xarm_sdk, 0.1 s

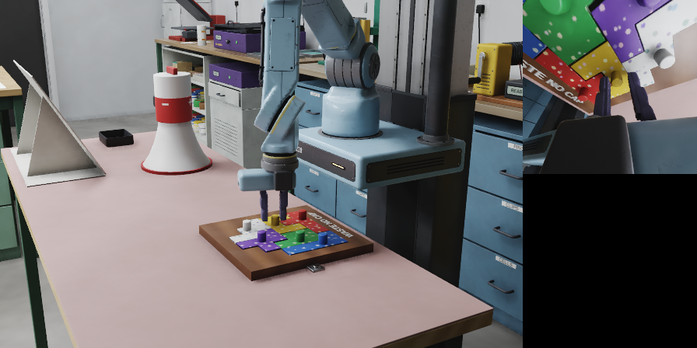R 440 311 41, 1 1 -100, 94 -33 0, 24. Base. Camera 963 1261 446, -43 -85 -29, -89 46 -1
arm.set_servo_cartesian([439.6, 310.9, 41.4, 179.8, -0.5, 70.9])
arm.set_gripper_position(279)
base.move(0.0, 0.0, 0.0)

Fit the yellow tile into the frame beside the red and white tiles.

arm.set_servo_cartesian([436.7, 309.6, 71.3, 179.8, -0.4, 70.8])
arm.set_gripper_position(551)
base.move(0.0, -0.1, 0.0)
